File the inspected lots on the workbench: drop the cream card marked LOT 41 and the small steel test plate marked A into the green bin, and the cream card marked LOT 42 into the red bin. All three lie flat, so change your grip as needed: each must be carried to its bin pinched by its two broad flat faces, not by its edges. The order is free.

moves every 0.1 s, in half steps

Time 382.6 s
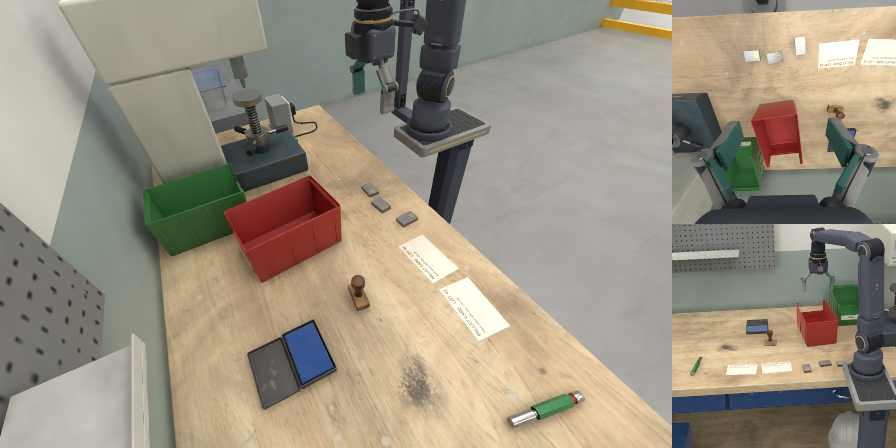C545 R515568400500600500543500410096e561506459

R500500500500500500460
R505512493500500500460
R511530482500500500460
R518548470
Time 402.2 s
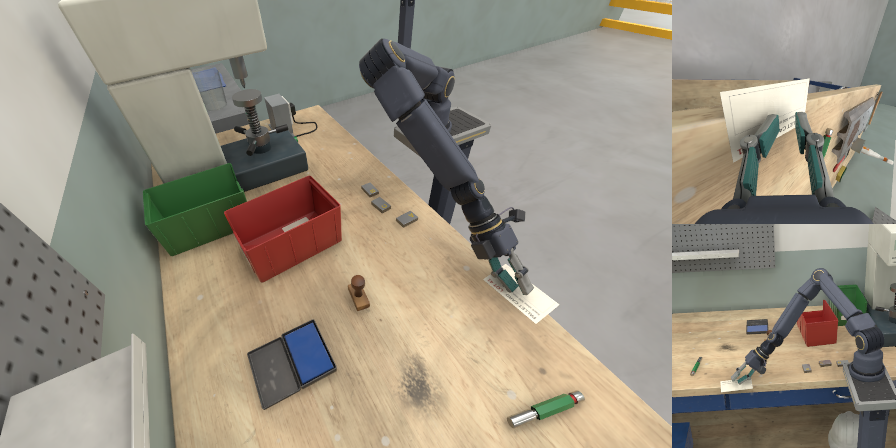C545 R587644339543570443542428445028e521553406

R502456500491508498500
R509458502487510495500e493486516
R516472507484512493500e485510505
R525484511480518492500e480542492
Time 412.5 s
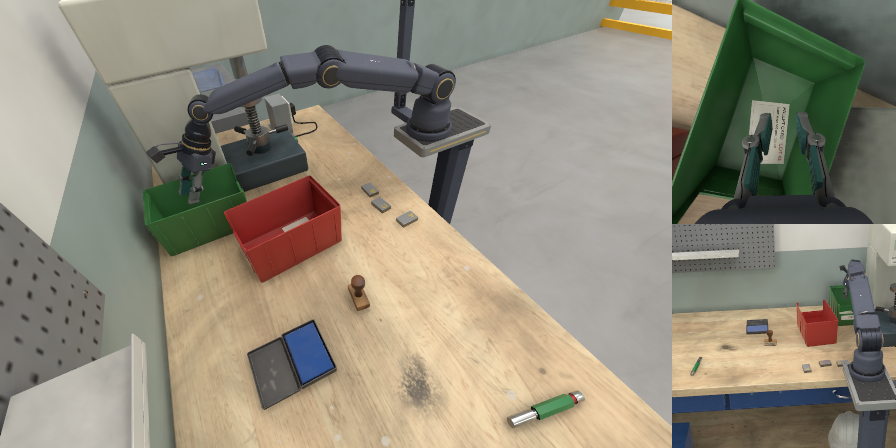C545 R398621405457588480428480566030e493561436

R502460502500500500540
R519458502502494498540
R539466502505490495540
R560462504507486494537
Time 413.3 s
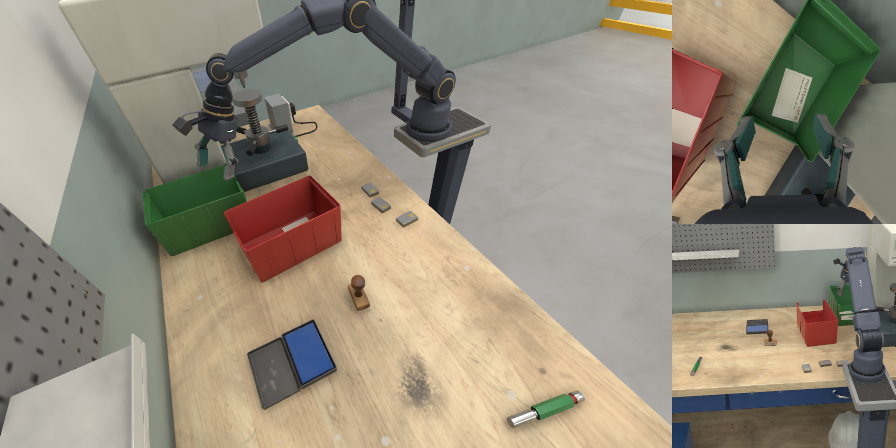C545 R424604407468593482415480548071e509535437

R604472508514480489500
R601474506514480489500
R601476506514480487500
R603478506516482487500
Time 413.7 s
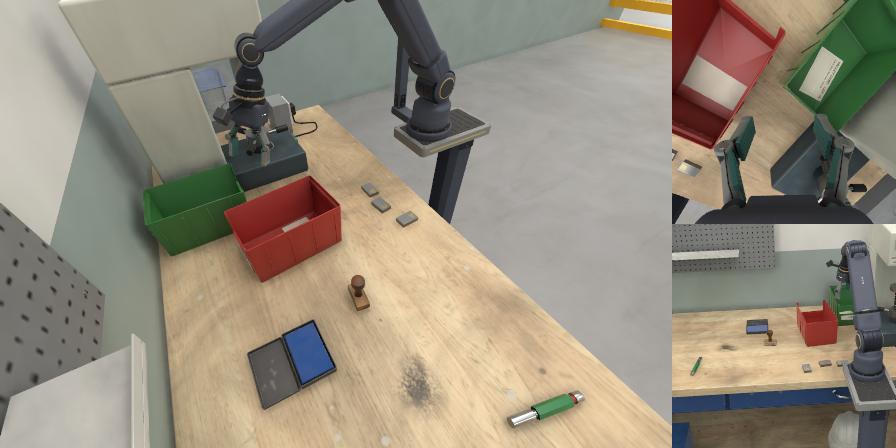C545 R446598408477597488407482533071e524522440

R605482503516480489500
R604488501518480490500
R604494499521480492500
R603504495521480492500
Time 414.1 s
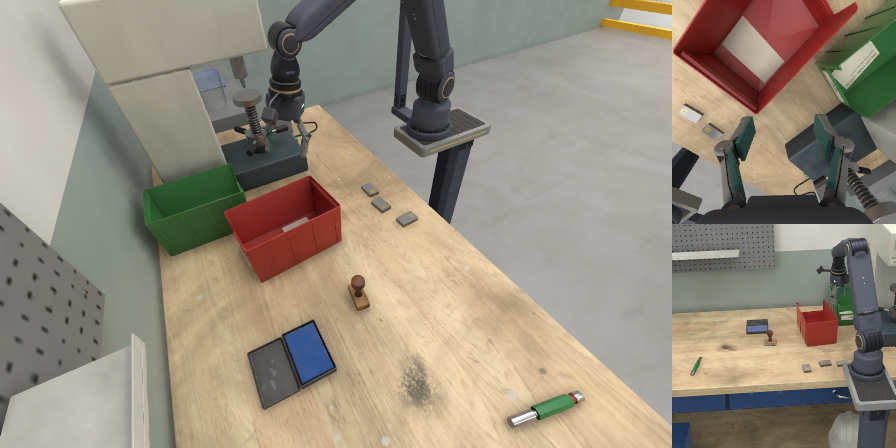C545 R469596408484599498403484516071e538514443

R602514492523480493500
R600528488525480495500
R594538483526480497500
R588548480526480499500
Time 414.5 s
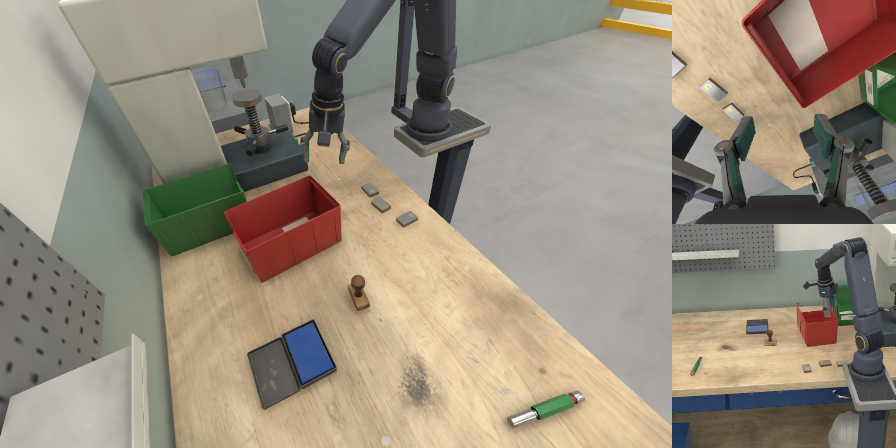C545 R491603405485598515401485498071e546511443

R583556477527482501500
R581560475527482501500
R581560477527480501500
R582558479527478501500
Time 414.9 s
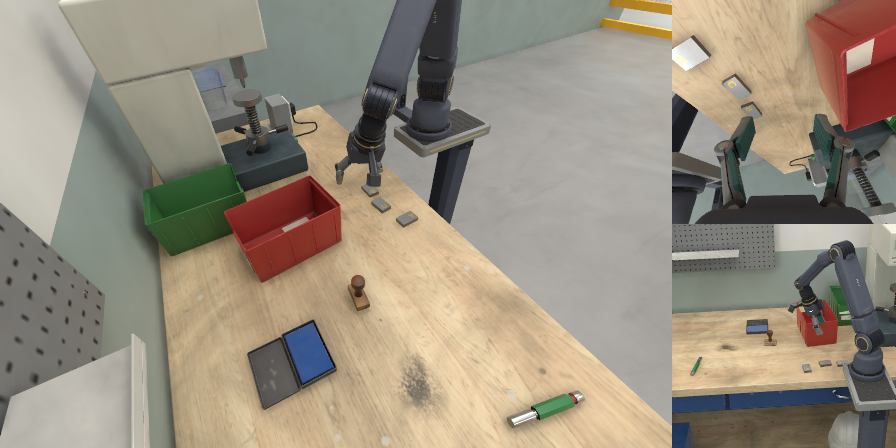C545 R508616401480593532403486480071e549514433

R582558479527478501500
R582556481528478498500
R582554483528478498500
R581550488526478499500
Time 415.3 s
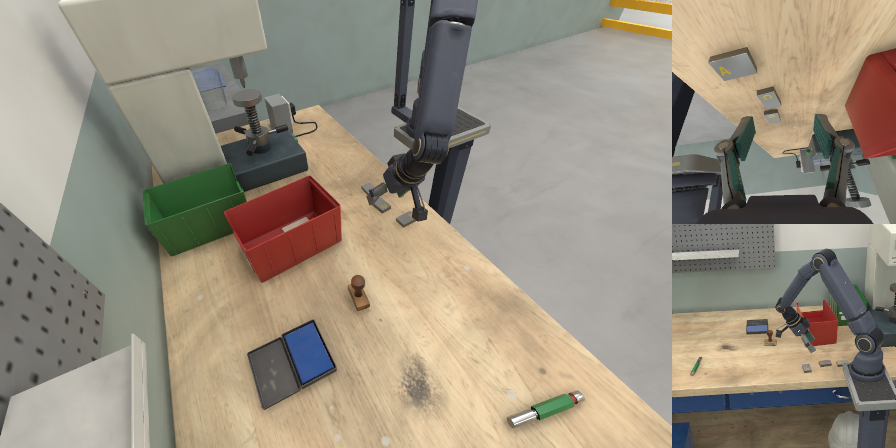C545 R527628397473584547408492461071e554522418

R578546490524478499500e518540445
R567538490520482498500e505538454
R553532491516486497500e509536462
R529534494508492498500e508530470
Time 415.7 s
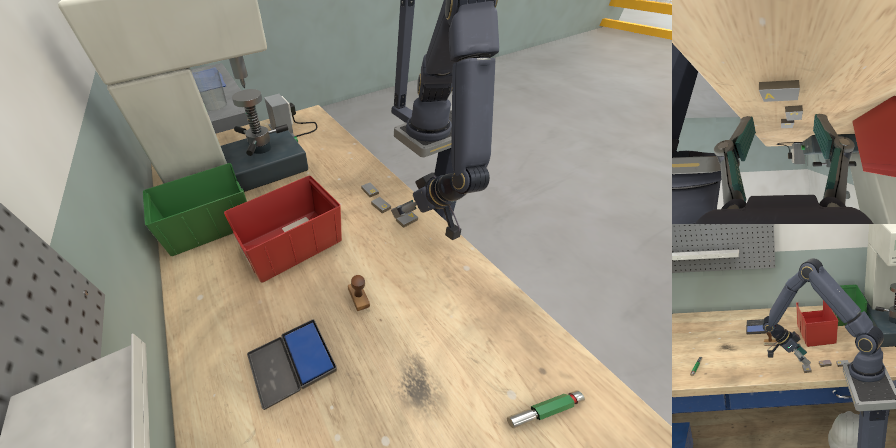C545 R540636395467577555414500449071e557530407

R508538498
R500534500500500498500
R500528500
R500520500
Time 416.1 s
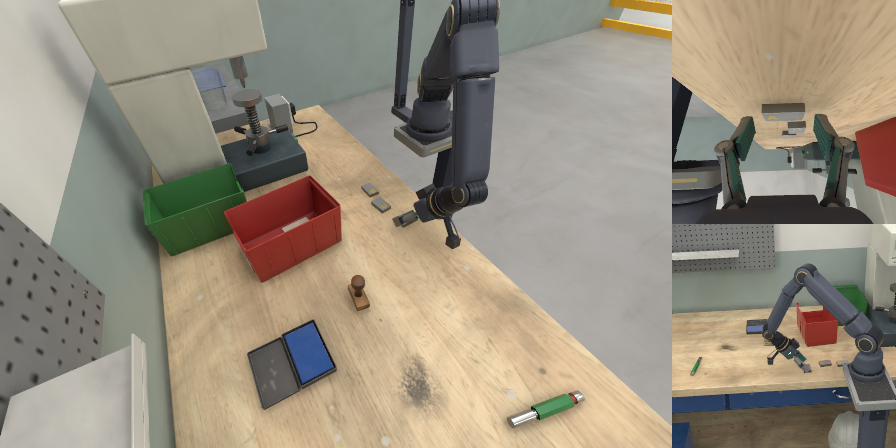C545 R540643395467577555414500449071e557535403

R500514500
hold
R500502500
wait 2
R500500500500500500460
R500500500500500500460
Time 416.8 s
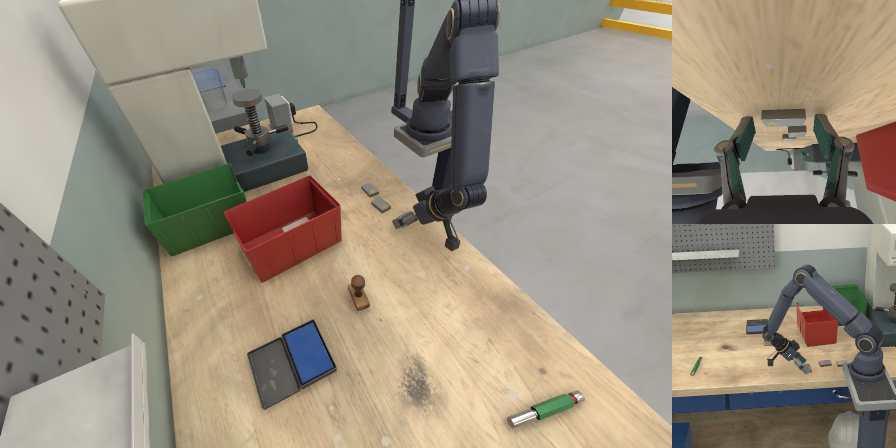C545 R540645395467577555414500449071e557536402

R500500500500500500460
hold
hold
R500500500500500500460
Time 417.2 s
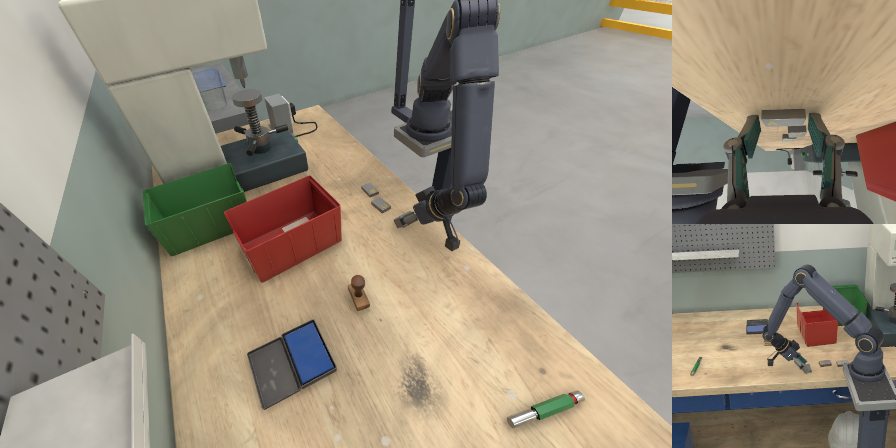C545 R540645395467577555414500449055e557536402

R500500500500500500460
R500500500500500500460
R500500500500500500490
R500500500500500500490
R500500500500500500490
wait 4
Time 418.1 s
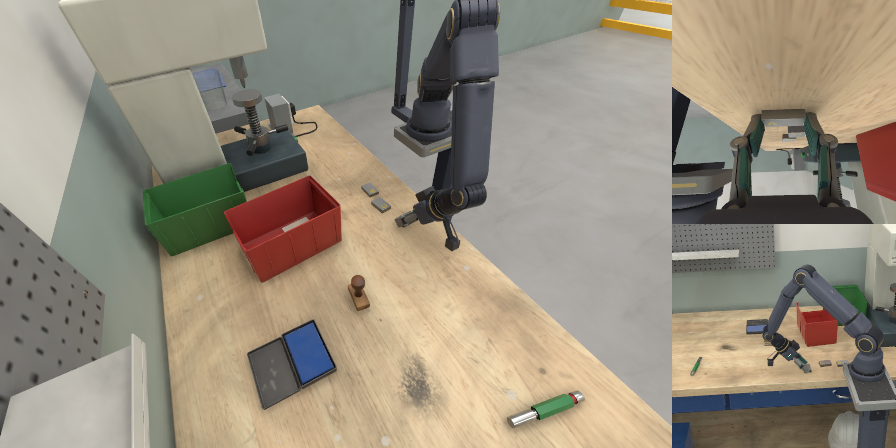C545 R540645395467577555414500449049e557536402

R500490500494496493500
R500480500487494486500
R498482500482492479500
R496488501481490475500
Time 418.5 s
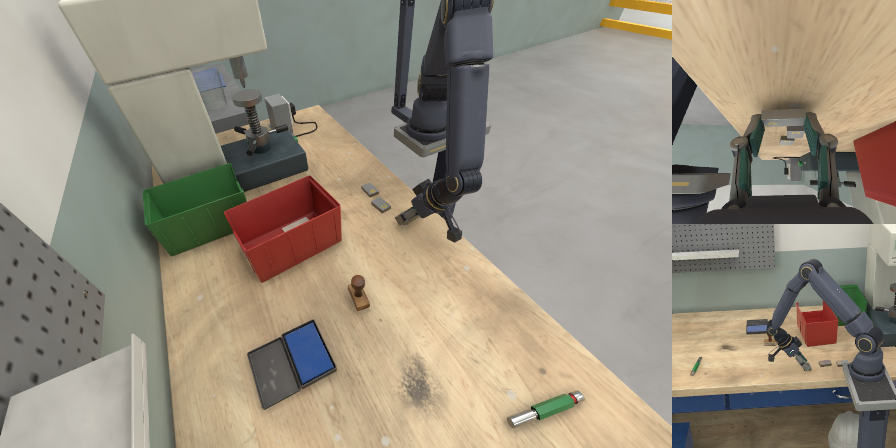C545 R540642395473584547416504445049e555530408

R496490503480488473500
R496492503478488474500
R495494503478488474500
R496494503478488474500
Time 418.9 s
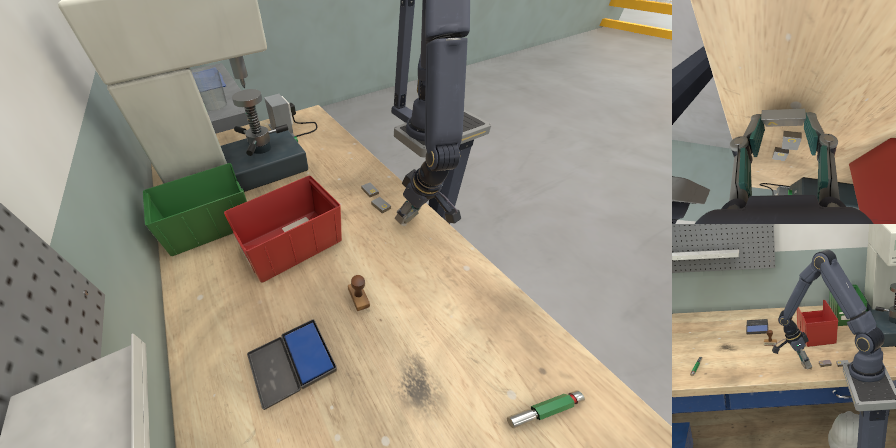C545 R539640396488595530423510436049e548523418

R496494503478490474500
R496494503478490474500
R496496503478488474500
R496498503478488472500
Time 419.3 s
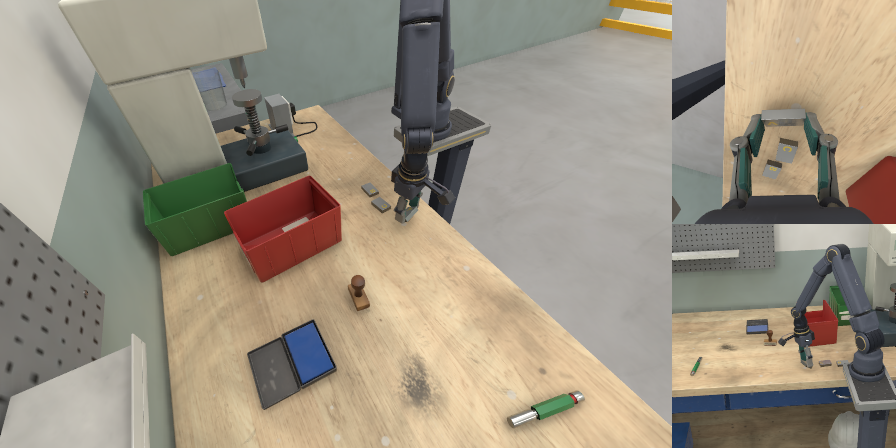C545 R539639396505599513432513428049e539519428

R496498501478488472500
R496500501478488474500e434510548
R496500503478488474500e428518549
R496502503478488472500e426524550
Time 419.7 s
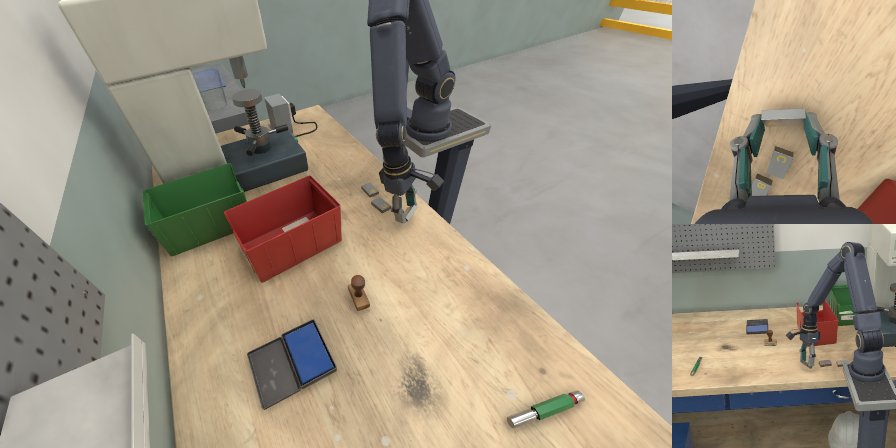C545 R538639396525597498442514420049e526521438

R496504503478488472500
R496504501476488474500
R496504501476488474500
R496504501478488472500
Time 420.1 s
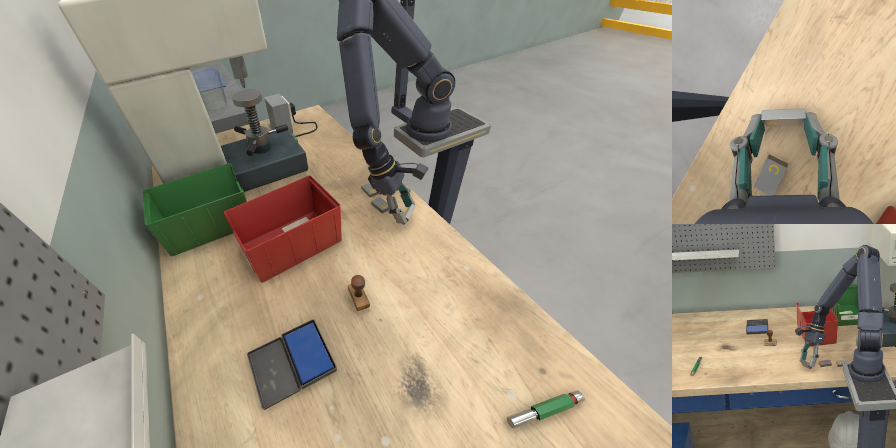C545 R537640397545588485452510413049e510530449

R496504503480490473500
R498506502479490476500
R498506500481490477500
R498506500484492481500
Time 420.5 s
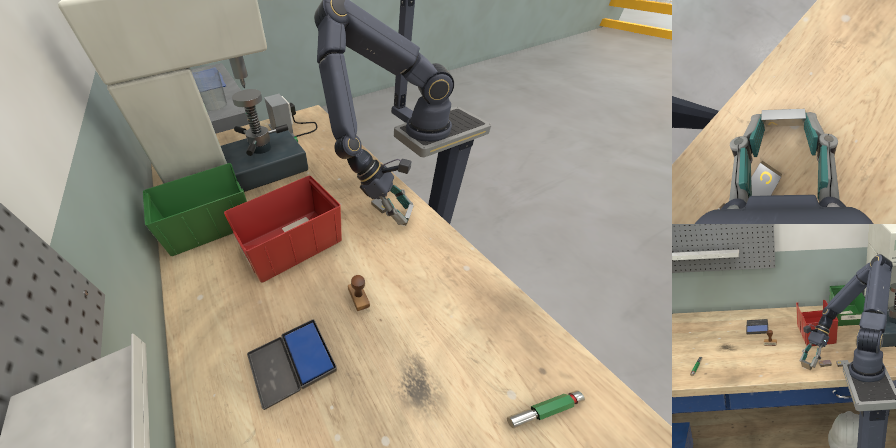C545 R537641397562575477460505408049e497543459

R498508500487494484500
R498510502489494488500
R500512502492496491500
R500512500494498493500
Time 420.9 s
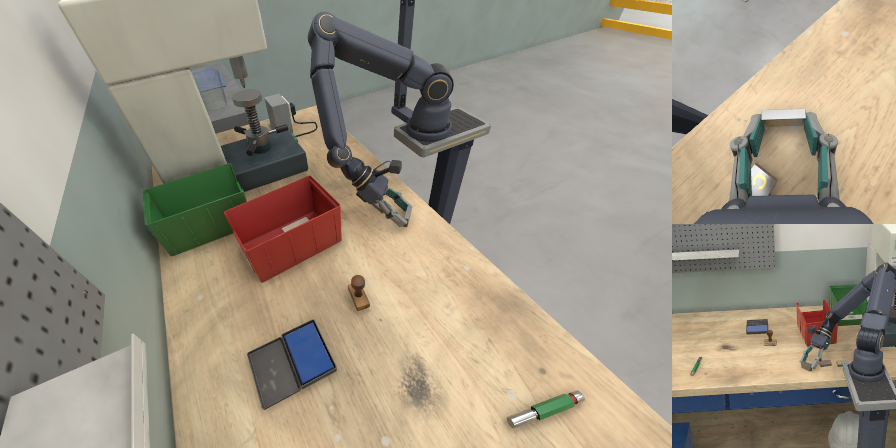C545 R537643397570566474465500406049e492552464

R500508500
hold
hold
R500500500500500500500
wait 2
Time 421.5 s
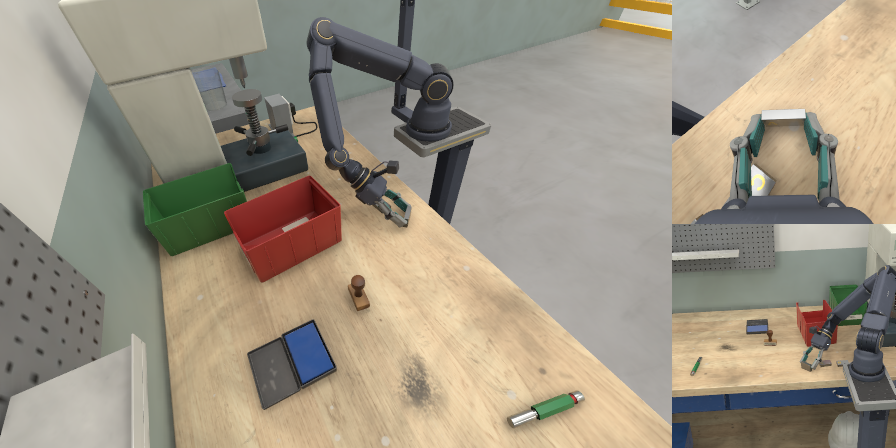C545 R536644397572564473465500406049e491554465

hold
R500500500500500500522
hold
hold
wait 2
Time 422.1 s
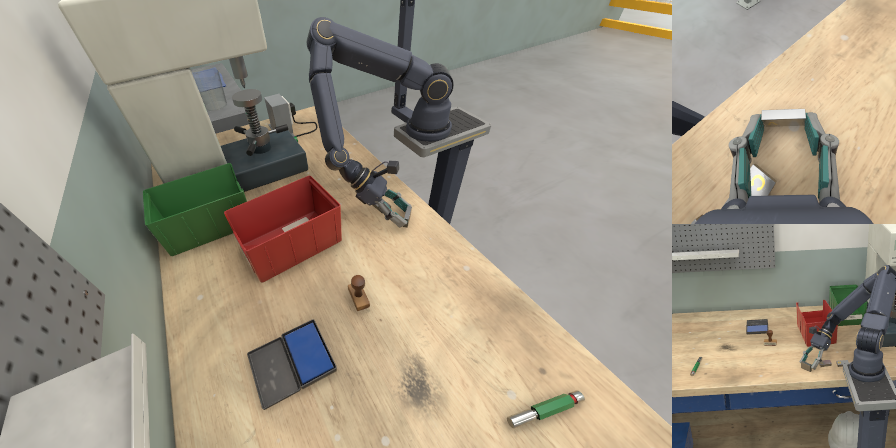C545 R536644397572564473465500406054e491554465

hold
hold
hold
hold
hold
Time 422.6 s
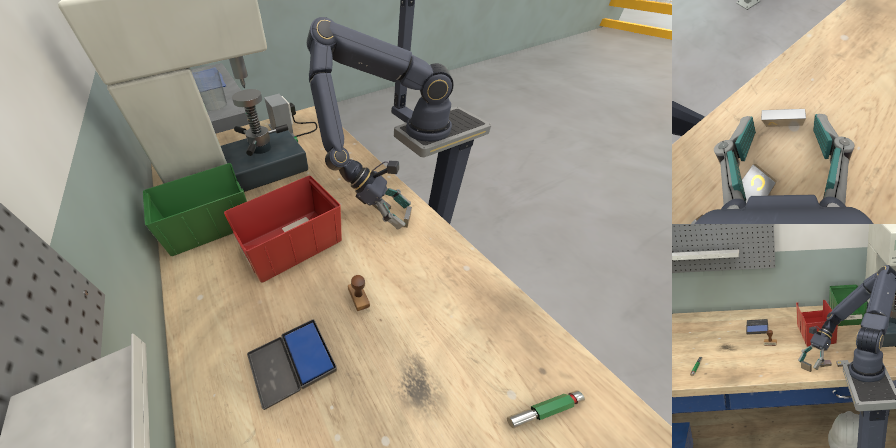C545 R536644397572564473465500406071e491554465

R502502500503500505500
R504504499508500519500
R504506499510500529500
R504504497510500531500
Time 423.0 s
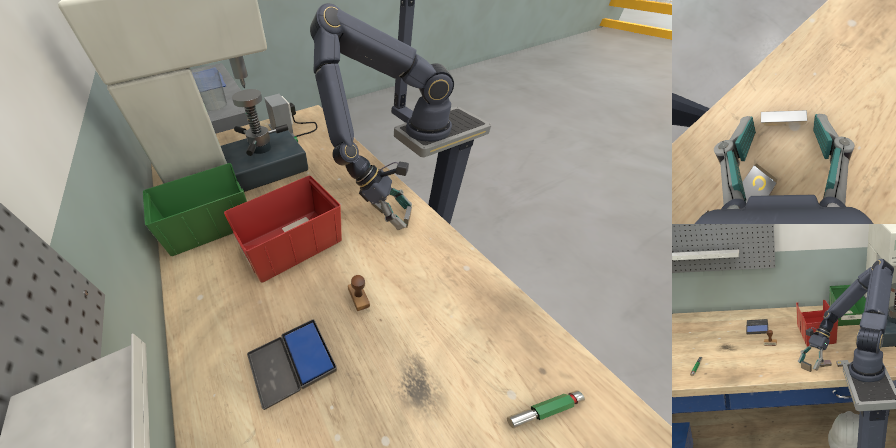C545 R537645397562575477465500406071e495547460

R504502497512500530500
R506500499512500530500
R506498499512500530500
R504498497513500532500
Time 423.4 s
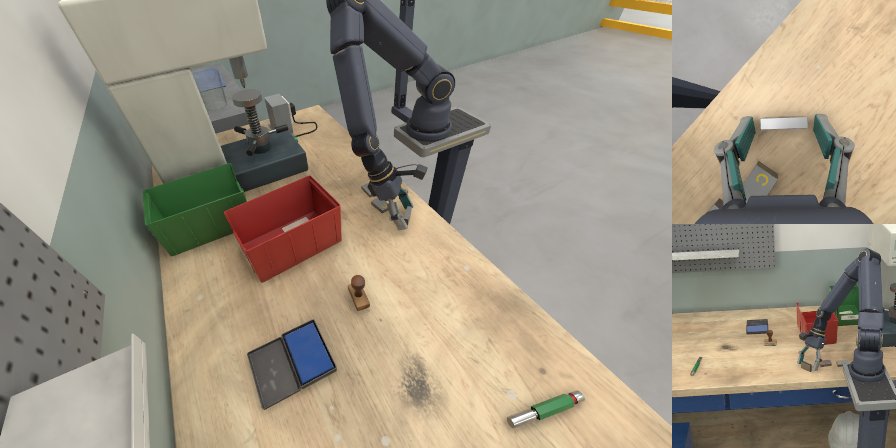C545 R538645397542589485465500406071e506533448

R504500497513498532500
R504500499510498531500
R504498499510500531500
R504498499512500530500
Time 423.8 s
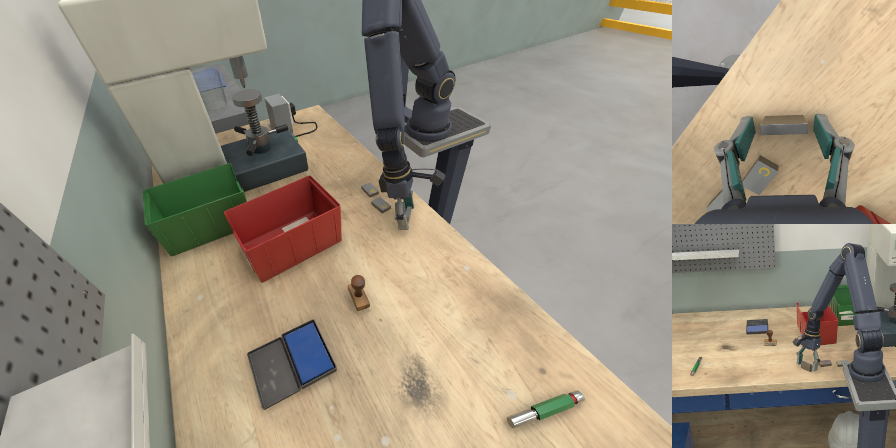C545 R539644396520598493466500406071e524523436

R504498499512500530500
R506498499512500530500
R504498497509510527500
R502498498505536515500
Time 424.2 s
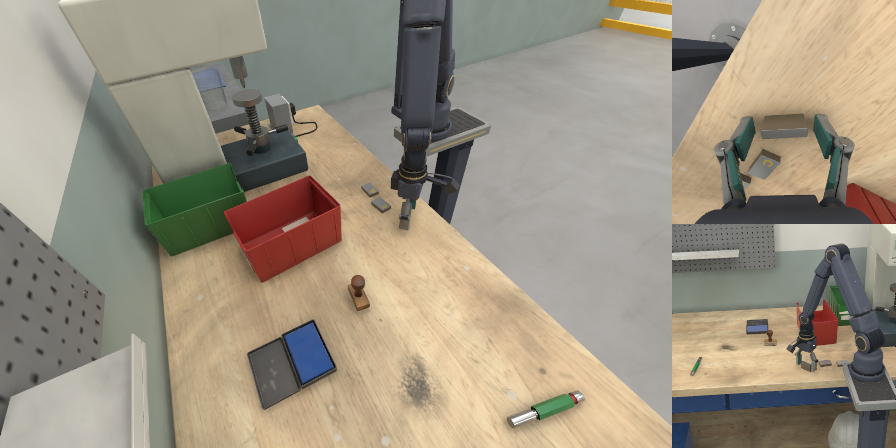C545 R540644396500600500459500409071e542519427

R502498498501562504500
R502500500500582500500
R500500500500592500500
R500500500500594500500
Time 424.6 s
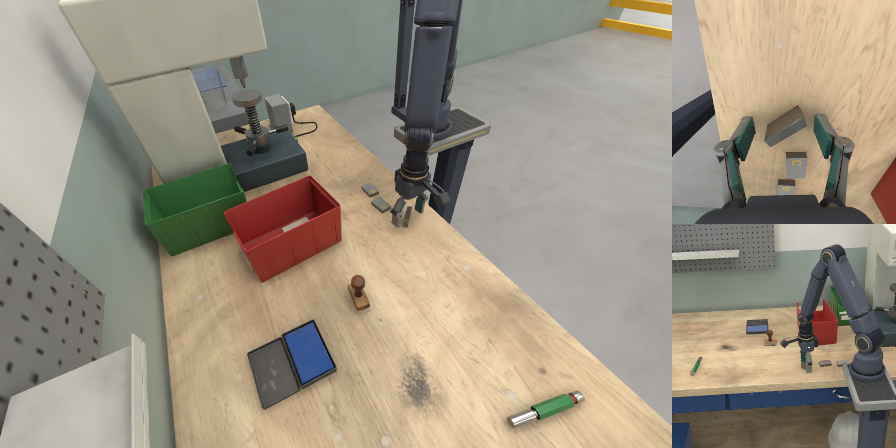C545 R540644396500600500413500451071e548519424

R500500500500594500500e517500493
R500500500500594500500e521500492
R500500500500588500500e528502488
R500500500500574500500
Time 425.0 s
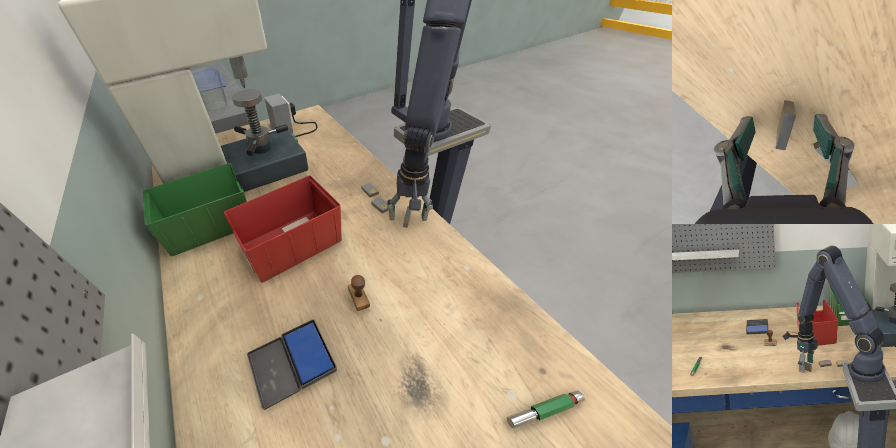C545 R540644396500600500401500517071e554519423

R500500500500554500500
R500502500500526500500
hold
R500500500
hold
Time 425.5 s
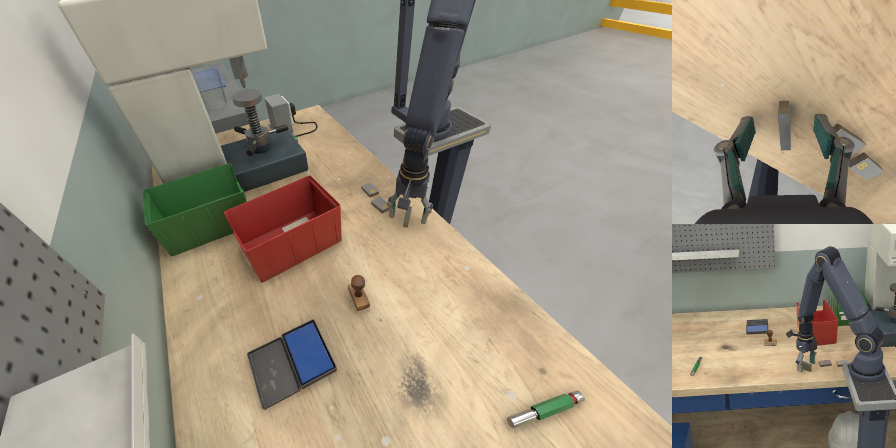C545 R540644396500600500406500535072e556519422

R500500500500500500460
R500500500500500500460
R500500500500500500460
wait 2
R500500500500500500460
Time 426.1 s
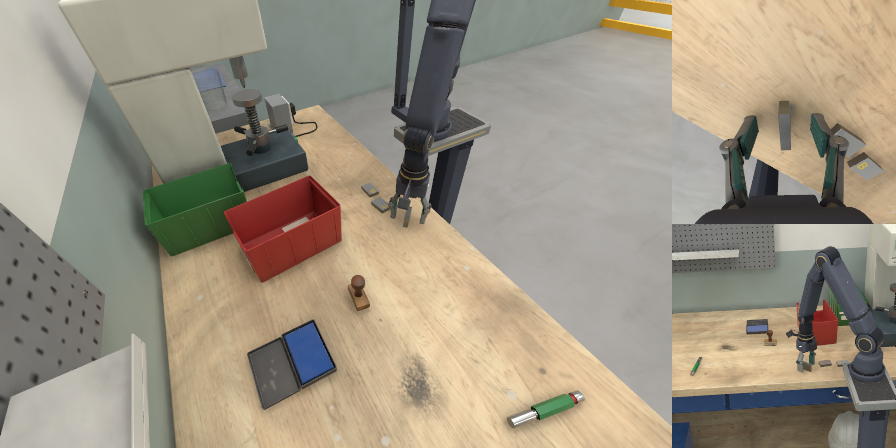C545 R540644396500600500406500535061e556519422

R500500500500500500460
R500500500500500500460
R500500500500500500460
R500500500500500500466
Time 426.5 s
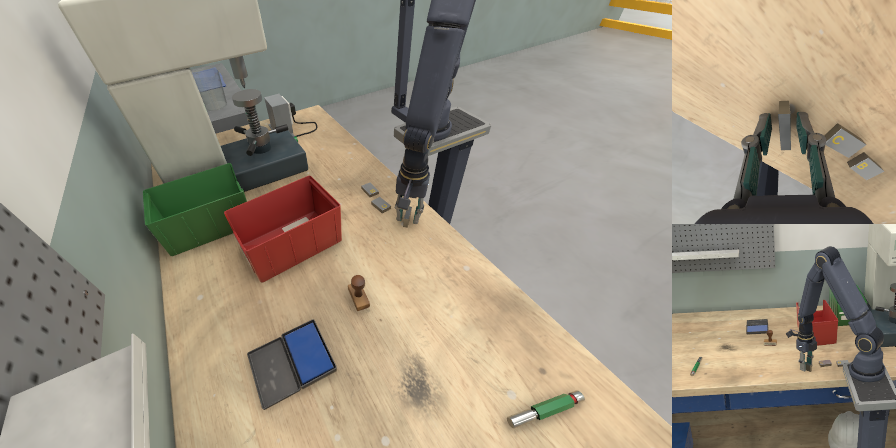C545 R540644396500600500406500535028e556519422

hold
hold
hold
hold
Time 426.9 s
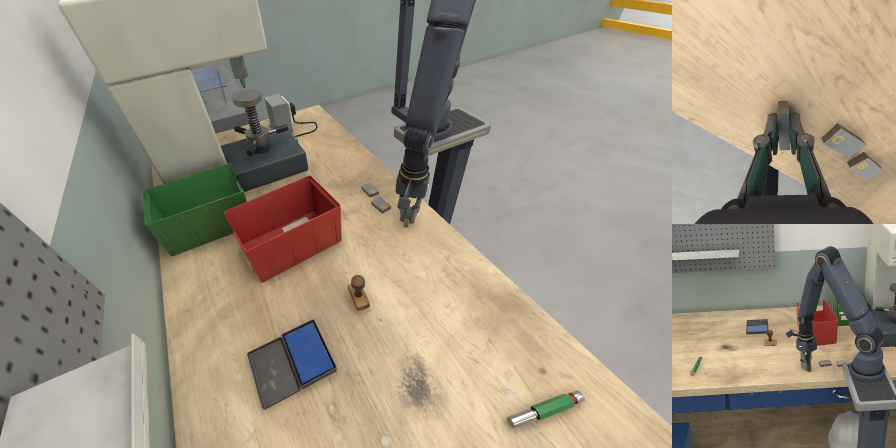C545 R540644396500600500406500535012e556519422

hold
hold
R487480498
R474460493
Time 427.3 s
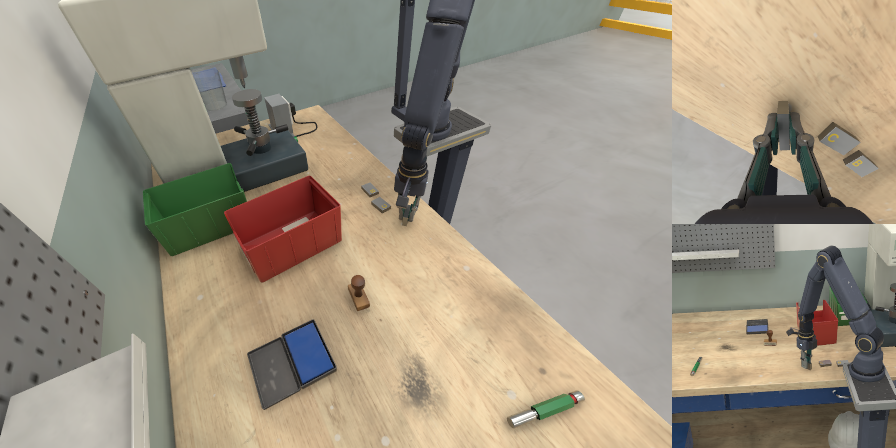C545 R538641396500600500406500535011e556518423

R463440489
R455428489
R450420486500500498500
R446418484
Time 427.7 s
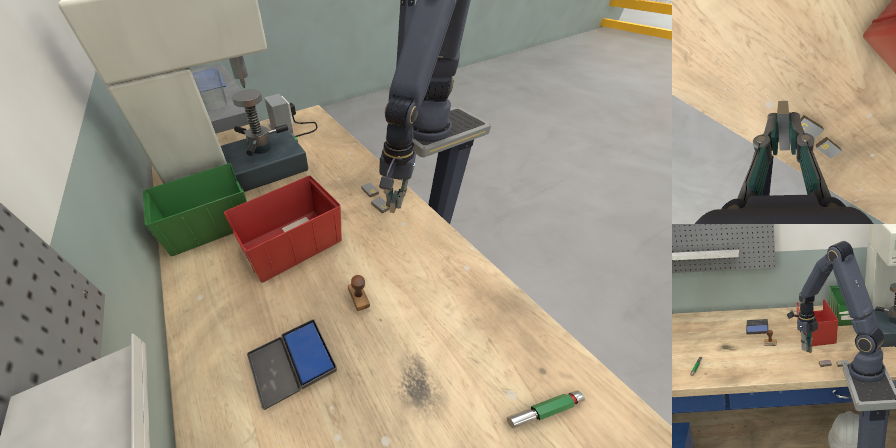C545 R528625393501600500406501535011e556513433

R438420488498502500500
R431426490496504501500
R421436492496506501500
R413446495494508501500
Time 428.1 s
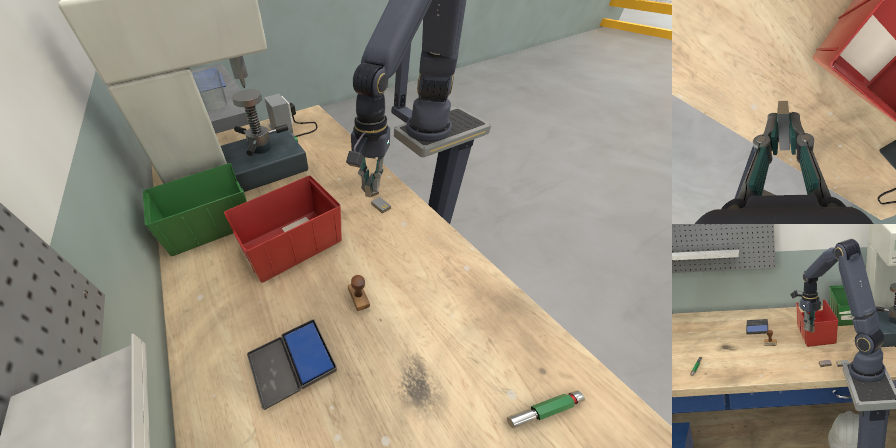C545 R512610391501600497407502538011e554511438

R406460501493512504500
R401474504493514506500
R397486507491516506500
R398494508489516506500
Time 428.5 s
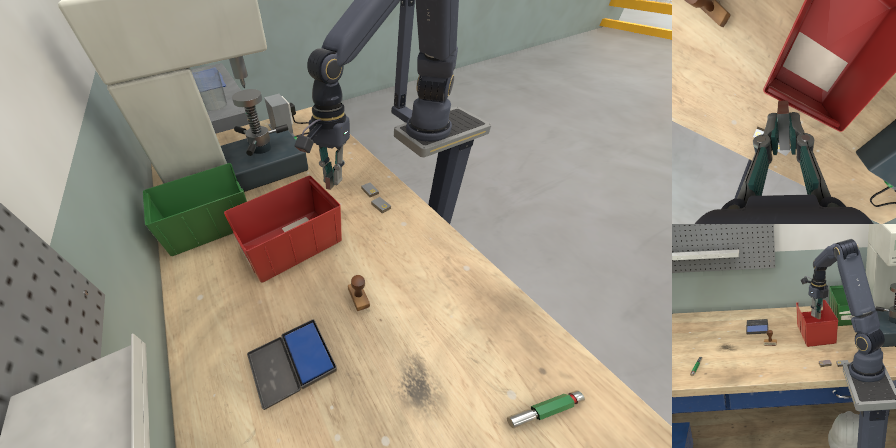C545 R490604391497600491412502548011e547513436

R398498512489516508500
R399498514490518510500
R397498517490518510500
R398496519492518510500
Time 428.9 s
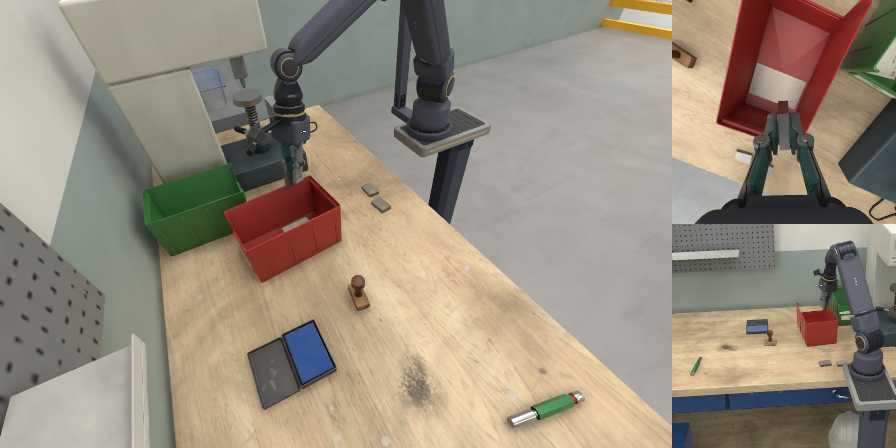C545 R467604395490598484419501559011e537518433

R398496521492516510500
R400494522492516510500
R401492526492518512500
R400492528494518511500
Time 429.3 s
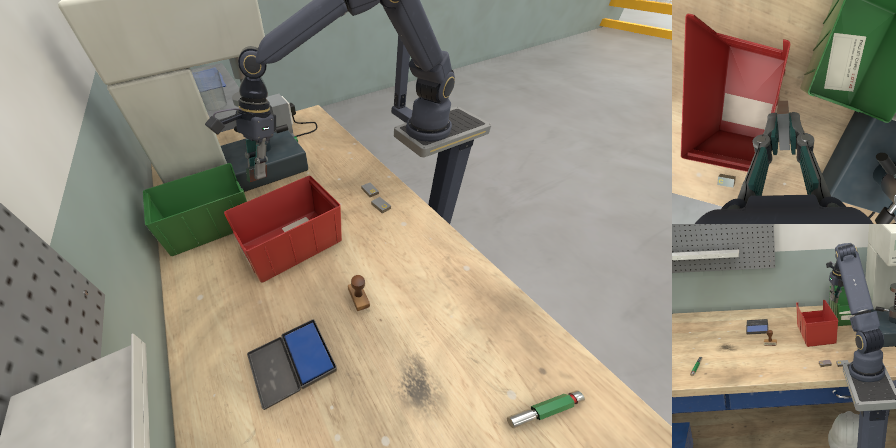C545 R445603400481596481427499569011e526524431

R400494528494516511500
R402496528495518513500
R401502526495518513500
R400512522495518513500
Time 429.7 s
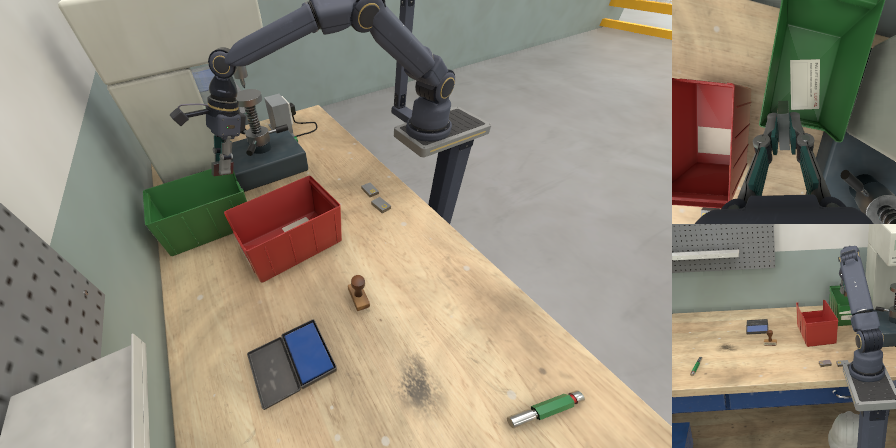C545 R423603406471594481437496578011e514533432

R403528514493518514500
R409544506495518513500
R424562495494516511500
R436576484494514511500
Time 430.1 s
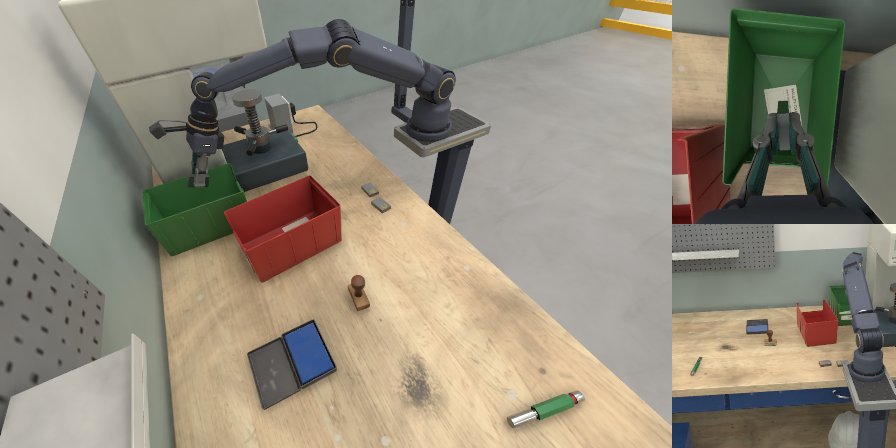C545 R405614407461590481448495585011e501549432

R449584478496512509500
R460584473496510509500
R466578474497510507500
R471566479497508505500
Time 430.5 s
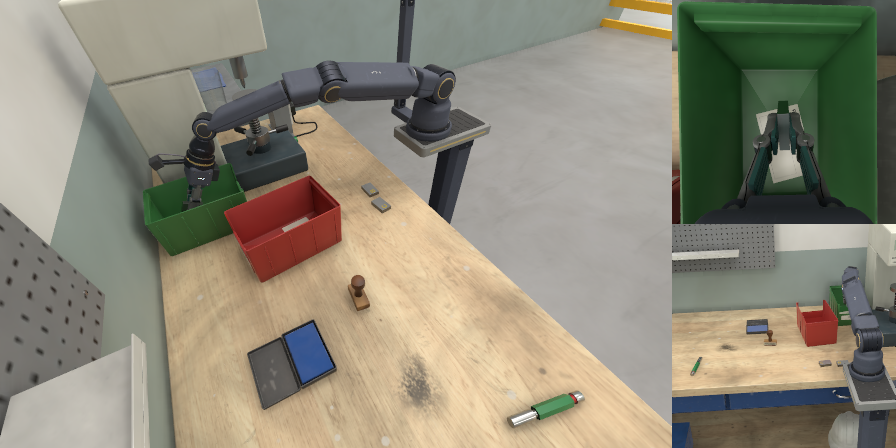C545 R396632402455588483455494589011e494568431

R478550484497506505500
R485536487499504504500
R492518491
hold
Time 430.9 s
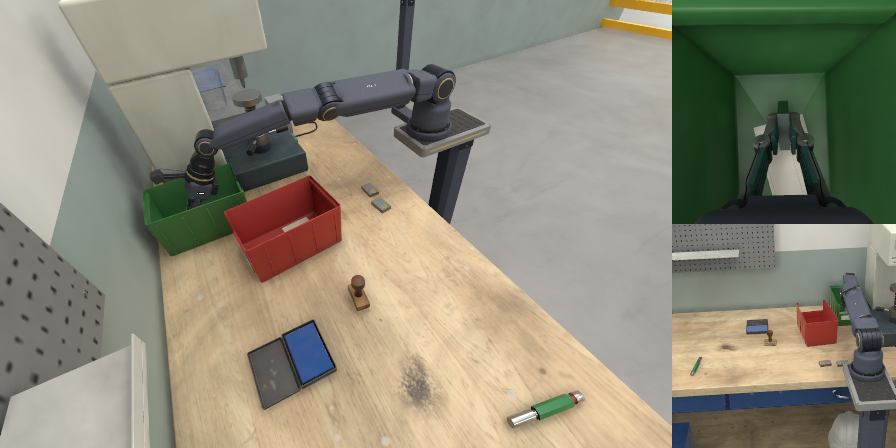C545 R393638400453586483457494590011e491580432

R500500500498500500500
hold
hold
R500500500500500500522
hold
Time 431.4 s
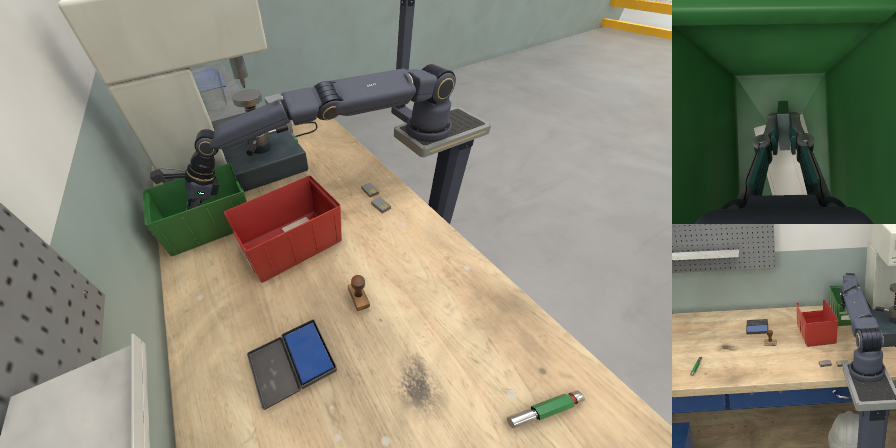C545 R393638400453586482457495590011e491579432

hold
hold
hold
R500500500
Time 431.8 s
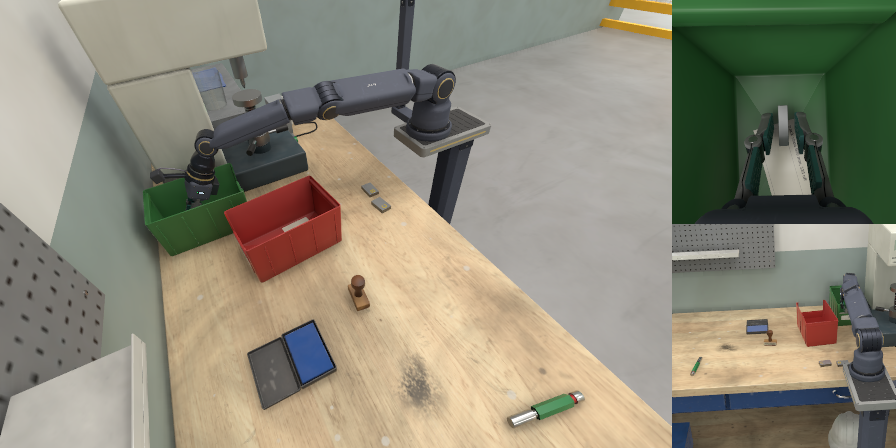C545 R393638400453586482457495590030e491579432

hold
hold
R500498500
R502480500
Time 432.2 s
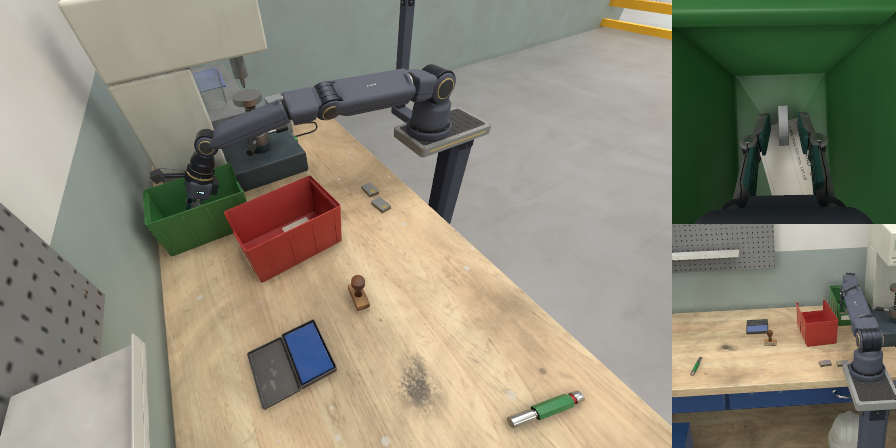C545 R393638400453586482457495590034e491579432

R506458501
R511436502
R511420504
R513410505
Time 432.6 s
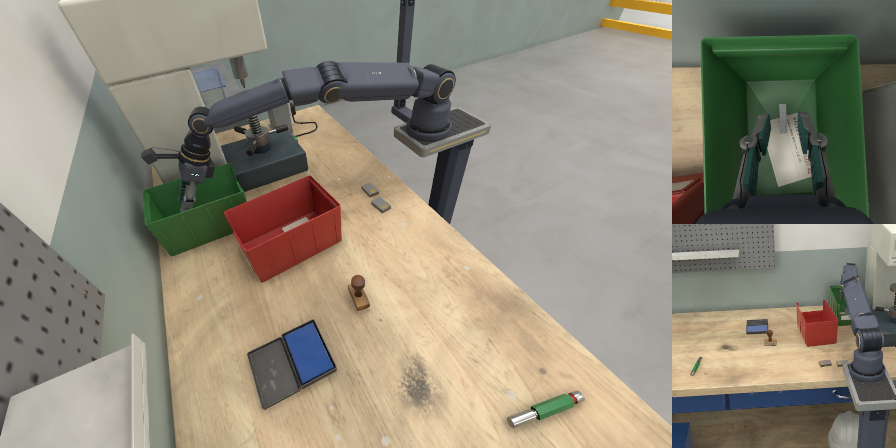C545 R395623401452586482457495590034e494568431

R518406507
R524406507
R526410509
R527418511
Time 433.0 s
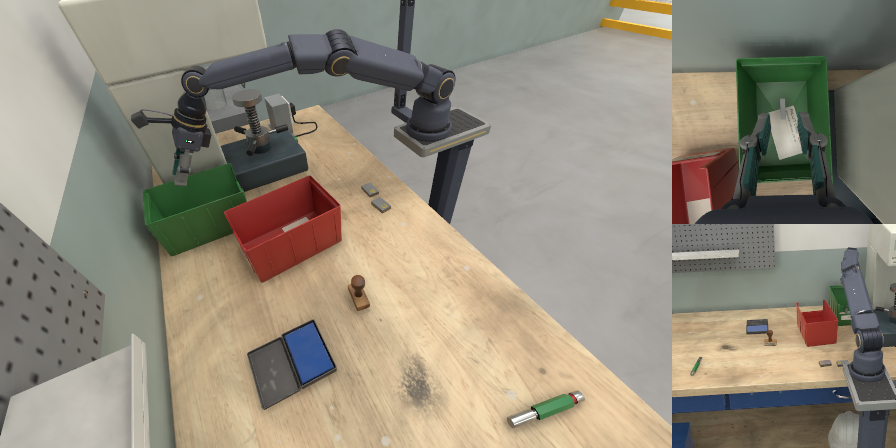C545 R400602403452586482457495590034e499553431

R527428511
R522444508
R515458505
R509478504
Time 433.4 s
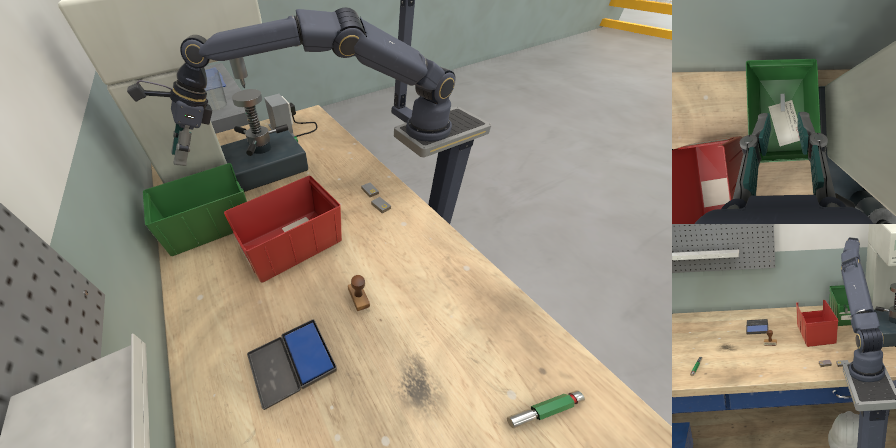C545 R405591405453586482457495590034e504544431

hold
hold
hold
hold
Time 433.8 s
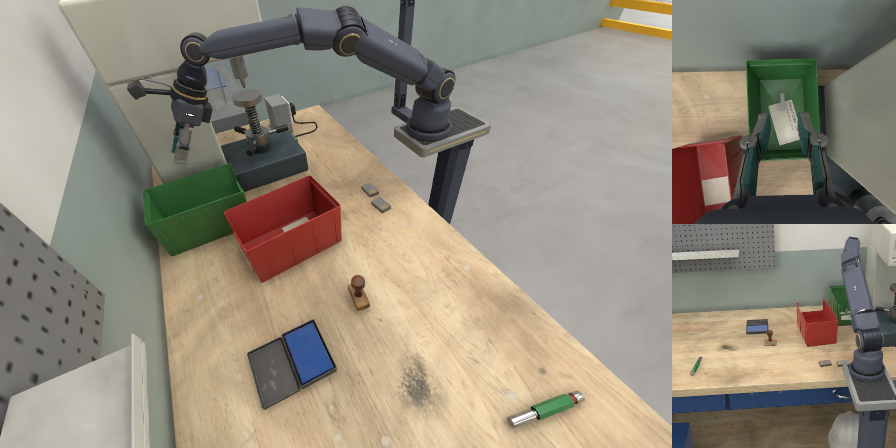C545 R405591405453586482457495590034e505544432

hold
hold
hold
hold
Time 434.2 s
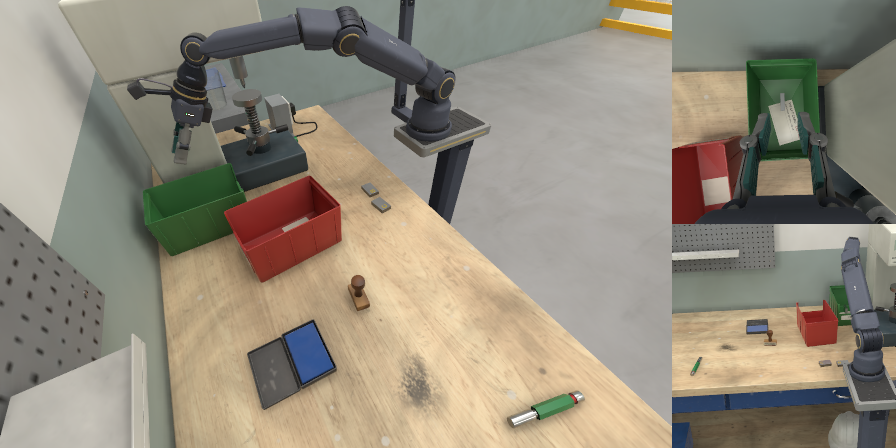C545 R405591405453586482457495590034e505544432

done
